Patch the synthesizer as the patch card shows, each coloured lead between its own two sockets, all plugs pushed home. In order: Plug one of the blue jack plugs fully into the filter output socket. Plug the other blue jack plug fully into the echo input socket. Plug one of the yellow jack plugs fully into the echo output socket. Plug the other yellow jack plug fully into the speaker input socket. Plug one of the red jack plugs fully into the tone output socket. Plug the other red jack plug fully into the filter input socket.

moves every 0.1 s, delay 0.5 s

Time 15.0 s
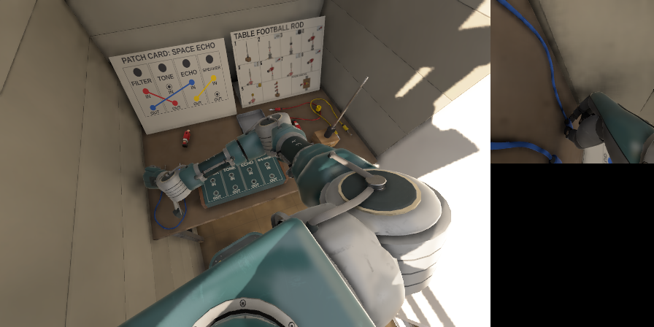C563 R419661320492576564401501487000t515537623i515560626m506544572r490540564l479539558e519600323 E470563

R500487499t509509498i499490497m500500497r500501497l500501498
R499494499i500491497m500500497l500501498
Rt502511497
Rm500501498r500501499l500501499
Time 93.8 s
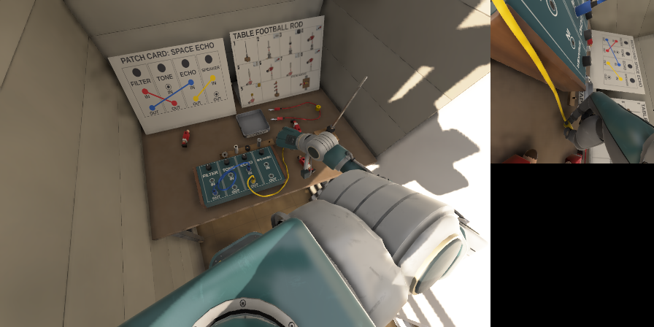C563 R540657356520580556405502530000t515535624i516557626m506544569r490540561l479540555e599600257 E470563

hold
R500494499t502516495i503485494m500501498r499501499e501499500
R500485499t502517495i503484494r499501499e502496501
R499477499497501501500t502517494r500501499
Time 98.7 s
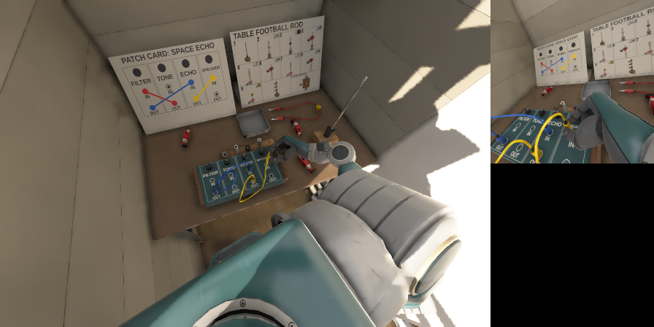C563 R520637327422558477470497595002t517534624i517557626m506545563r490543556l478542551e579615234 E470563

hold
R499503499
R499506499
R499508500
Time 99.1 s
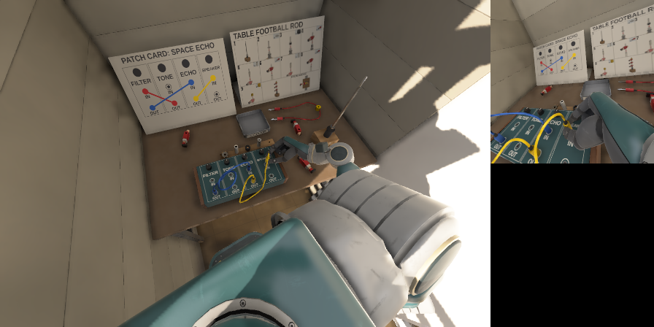C563 R520639327422558477470497595002t517534624i517557626m506545563r490543556l478542551e579616234 E470563

R500508500
R500510500500500500500t502520493i503481492
R499510499t501523491i503477490
R499506500t502526489i503474488
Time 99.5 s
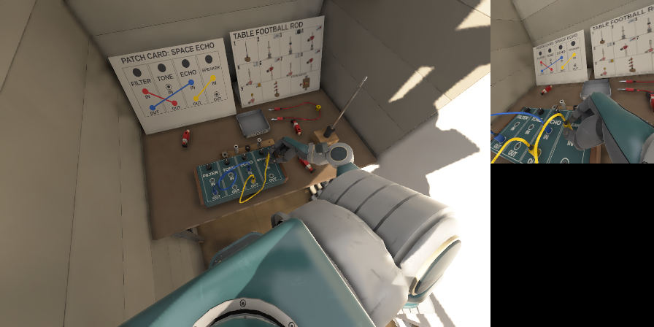C563 R520639327422558477470497595002t517535624i517557626m506545563r490543556l478542551e579616234 E470563

Rt501528487i502471485
R499504500t501531485i504468483
Rt502532484i506467482
R499504499
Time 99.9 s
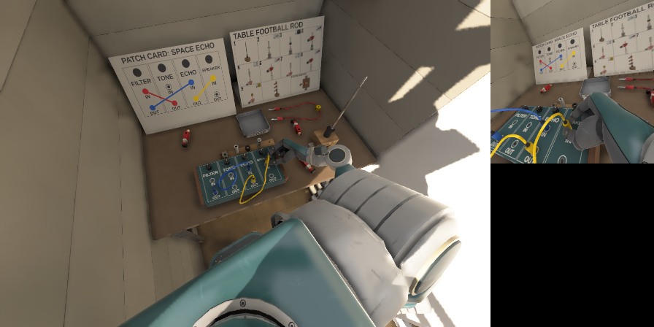C563 R520642327422558478470497595001t518535624i519557626m506545562r490543556l478542551e578617234 E470563

R499502499t500517494i503483493
R498499500t499499500i501501500
R498498500t500498500i501502500
Rt500498500i500502500
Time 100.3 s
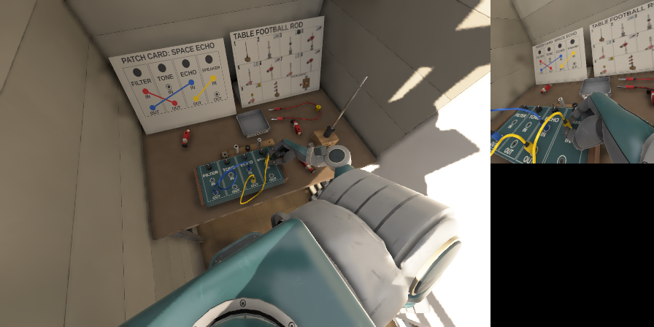C563 R520643327422558478470496595000t519536624i517557626m506545562r490543556l478542551e577617234 E470563

R497494499500500499500t500498500i500502500
R495485497499500496500t500498500i499503500
R495483497498500495500t499495500i499507499m500499504r500498504l500499503
R497490498t498495500i499504499r500499503
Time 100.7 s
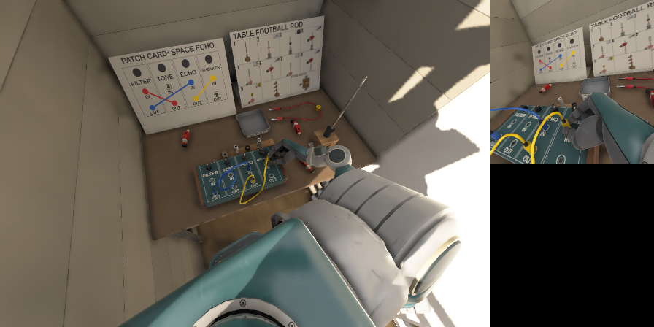C563 R520643327422558478470497595001t519535624i517557626m507545562r490543556l478542551e577617234 E470563

Rt497498501m500499508r500498507l501498506
Rt498501500i499500500l500499504
Rt499505500i500497500m500500507r500499506l501499505
Rt499506500
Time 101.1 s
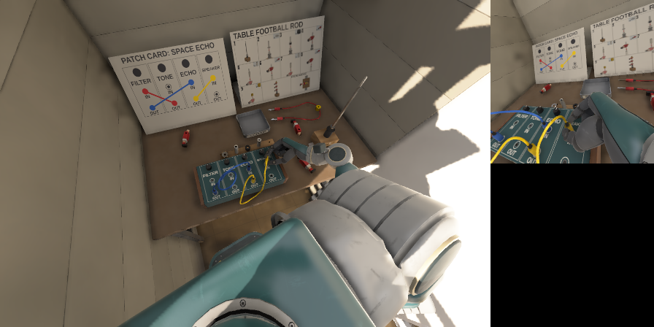C563 R519639326424561477470499595006t518532624i516561626m507545563r490543556l478542551e579616234 E470563

Ri500496500
Rt500504500i500496500l500500501
Rt500504500i500496500
Rt500504500i500496500
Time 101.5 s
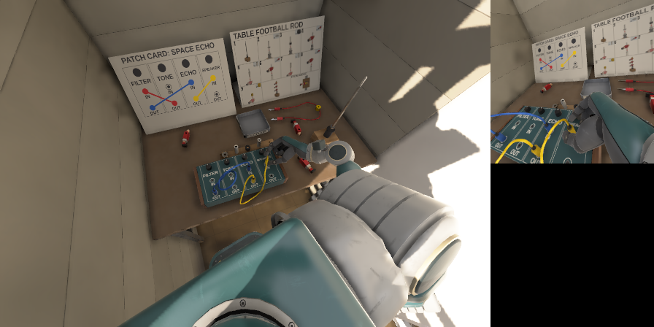C563 R519638326425561476470500595010t516529624i515564625m507543571r490540563l478539557e580615235 E470563

Rt500504500i501496500
Rt500504500i501496500
Rt500503499i500497499
Rt501512496i502489496m500500498r500500498l500500498
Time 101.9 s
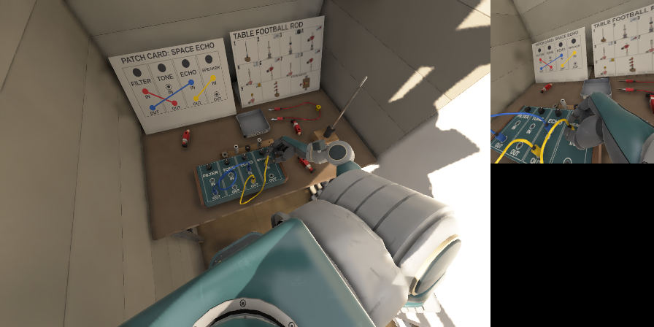C563 R519638326425561476470500595001t515535624i516559625m507543574r490540566l479539560e580615235 E470563

Rt502519493i503481493m500500497r500500497l501500497
Rt502521491i504479491m500500497r500500497
Rm500500497r500500497l501501497
Rm500500497r500500497
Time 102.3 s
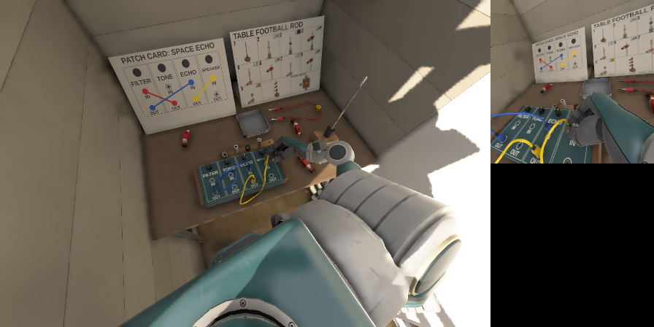C563 R519638326425561476470500595000t515538625i516556626m507544574r490540566l479539560e580615235 E470563

Rt502521492m500500497r500500497l500500498
Rm500500497r500500497l500500498
hold
Rm500500497r500501497l500501498
R499505500
R499510500m500500497l500501498
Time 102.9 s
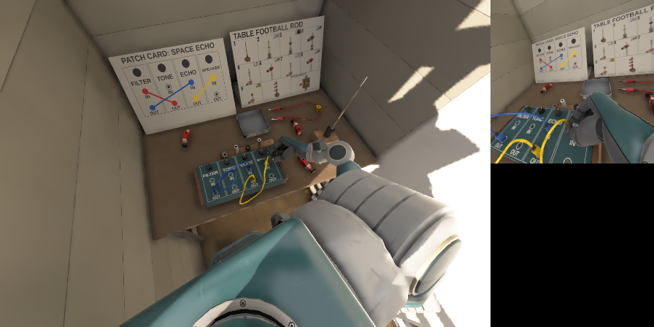C563 R519638326425561476470500595000t515539624i516554625m507544569r490540561l479540555e580615235 E470563

R499514499m500501498r500501499
R499517499
R498520499
R497519499m500500499r499501499l500501500
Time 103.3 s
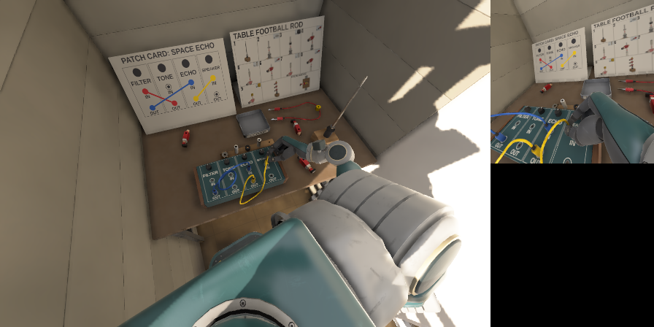C563 R519638326425561476470500595000t515539624i516555625m507544566r490541558l479540553e580615235 E470563

R498514498
hold
R497513498499500498500
hold
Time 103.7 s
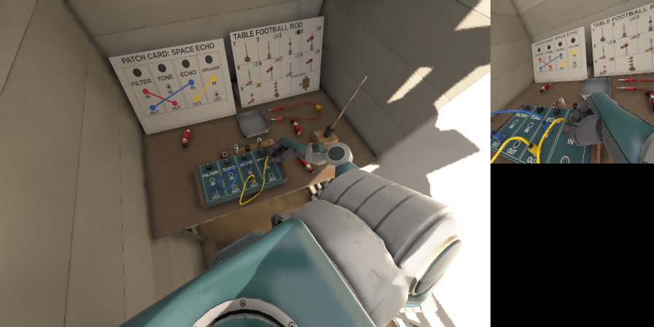C563 R519641327424561477470499595000t518539625i516554625m507545564r490542557l478541551e579615235 E470563

hold
R498506499t498519492i503485493m500500501
R499500500t497507496i501496498m500498503r500499502l500500502
R499499500t496494499i499509500m500499506r500498507l501497505
Rt496489500i498513501m500498508r500498509l501497507
Rt496489500i497514501m500500504
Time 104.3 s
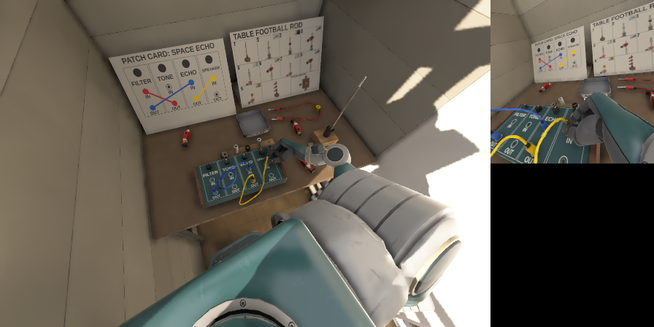C563 R519642328424561478470498595000t520538625i517553625m507545563r490542556l478542551e579616236 E470563

R500499500t498492500i499507500m500500502r500500504l500500504
R504495502t499498500m499500502
R509489504i500499500
R513485506500501500500m500500502
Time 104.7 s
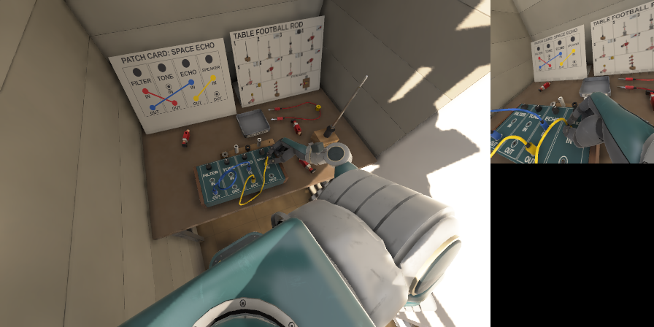C563 R519641327425561477470500595000t518536624i517555624m507543566r490541559l478541553e580615235 E470563

R514483509500503500500m500501502
R511485512499508501500
R506488514499514502500
R501493514499518503500
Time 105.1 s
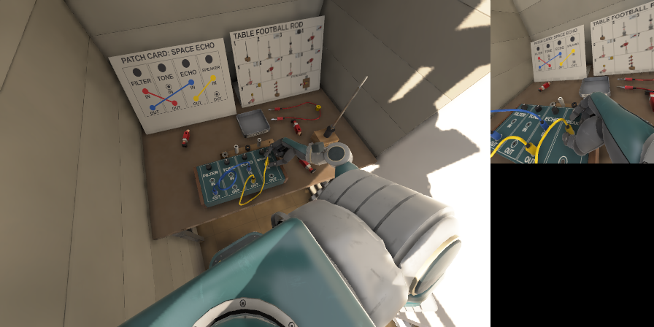C563 R520641327425561477470500595014t515526624i515567625m507543571r490540566l478539560e580615235 E470563

R497498513500519503500
R495501512500519502500
R494502511500519501500
R493502511500520500500e477510488
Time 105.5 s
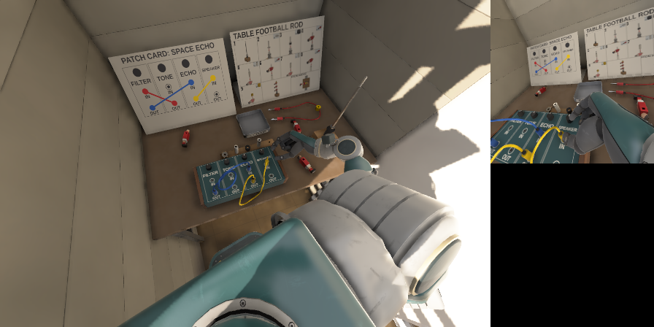C563 R525635331423561480475500597014t514526624i515567625m506543574r490540566l478539560e582614236 E470563

R492502511500520499500t501500500e478509490
R491502512499519498500e475511495
R491501513499519496500e469515500
R490500514497518493500e465518506
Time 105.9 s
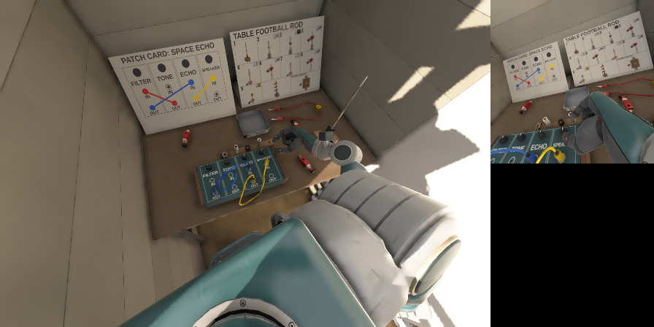C563 R525633337419558500500500600014t514526624i515567625m506543574r490540566l478539560e576617232 E470563

R490499515496517491500e465518515
R490498516494514488500e473516526
R490497516492511486500e484514536
R491495516491507484500e497510546
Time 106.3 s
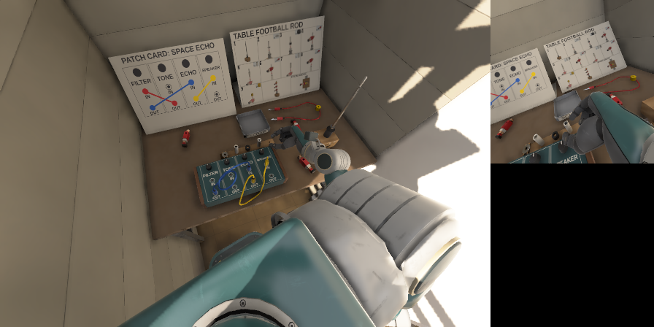C563 R523634343422559521527501596014t515526624i515567625m506543574r490540566l478539560e567621228 E470563

R493493516490505483500e505506554
R494493516489502483500e504504557
R494494516489500483500e499501557
R495495517489498484500e497498556
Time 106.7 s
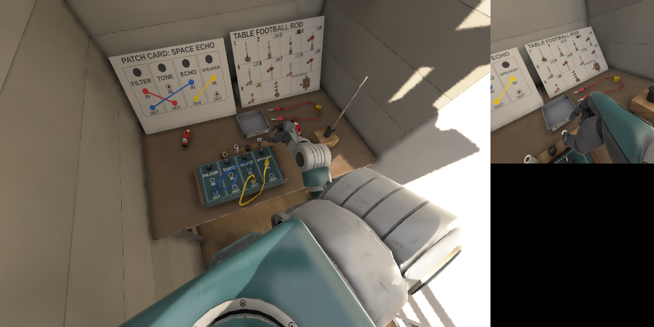C563 R519634349436568534548501588014t515526624i515567625m506543574r490540566l478539560e554628233 E470563

R496494518490497484500
R498495520490495484500
R500496523491493484500
R505497528492490485500
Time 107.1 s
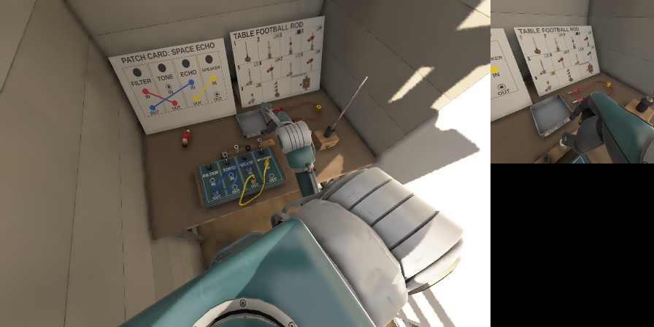C563 R517632356455585528555501583014t515526624i515567625m506543574r490540566l478539560e553631253 E470563

R510500533494487488500
R517504540496485493500
R522508544499483499500
R526511545502482505500
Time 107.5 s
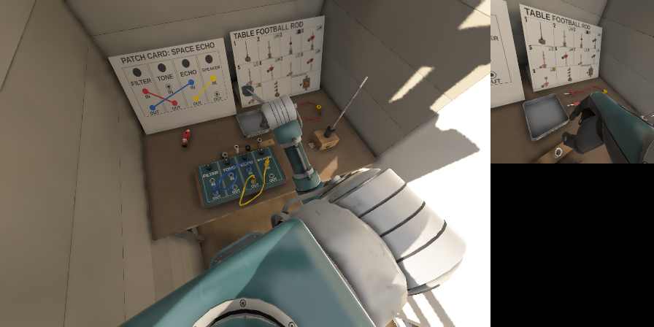C563 R517631363475596514552501585014t515526624i515567625m506543574r490540566l478539560e552629275 E470563

R527514542503482509500
R527517539503484511500
R526519536503486513500
R523521532502488514500
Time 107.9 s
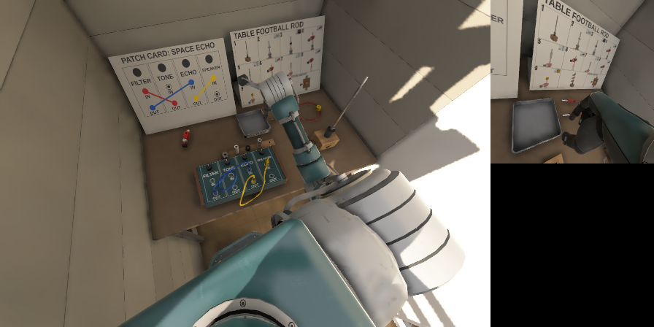C563 R521631376491600501537502593014t515526624i515567625m506543574r490540566l478539560e555623290 E470563

R519523527502489513500
R512523517501493509500
R506519509501496505500
R501511502
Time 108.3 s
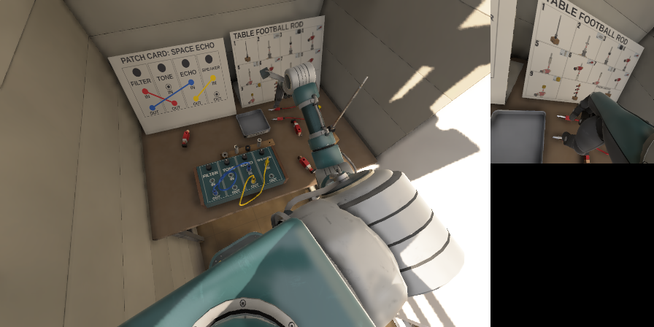C563 R532637393482598499514503599014t515526624i515567625m506543574r490540566l478539560e562617295 E470563

hold
hold
hold
hold
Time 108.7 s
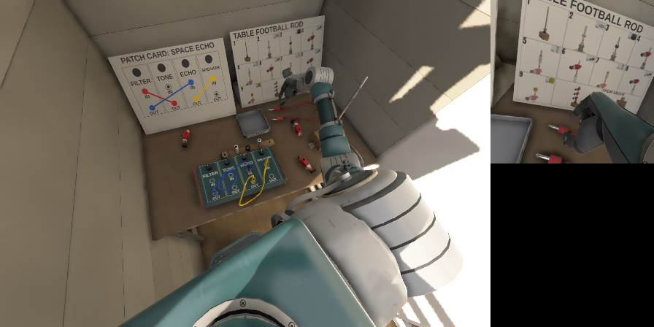C563 R539646404466594496498503600014t515526624i515567625m506543574r490540566l478539560e564613300 E470563

hold
hold
hold
hold
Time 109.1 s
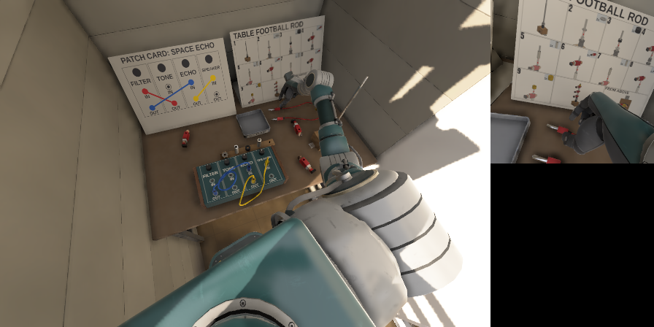C563 R540649405465593496497503600014t515526624i515567625m506543574r490540566l478539560e563613301 E470563

R498505498
R497513499
R496518499
R496518499
R497516498
R498513498t500503500i500498500
R499509499t500505500i500495500
R499507499
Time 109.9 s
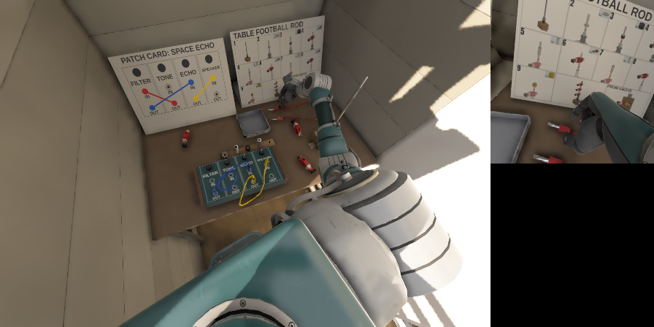C563 R539653405464593496497503600014t515526624i515567625m506543574r490540566l478539560e563614301 E470563

Rt499504500i500495500
R499502498500501500500t500504500i501495500
Rt500504500i501495500
Rt500504500i501494500
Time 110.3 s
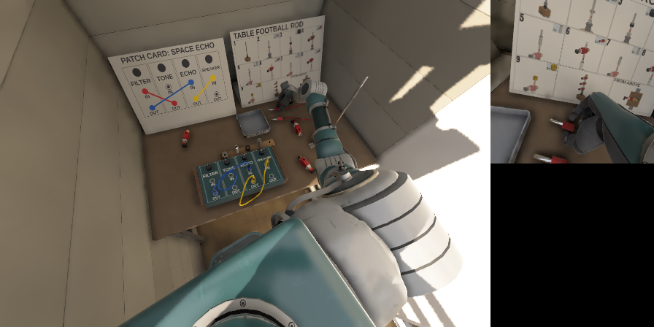C563 R538659405464593496497503600012t515528624i515566625m506543574r490540566l478539560e561615300 E470563

Rt500501500i500497500
Rt501508497i501491496m500500499r500500499l501500499
Rt502517494i503483493m500500497r500500497l501500497
Rt502523491i504478490
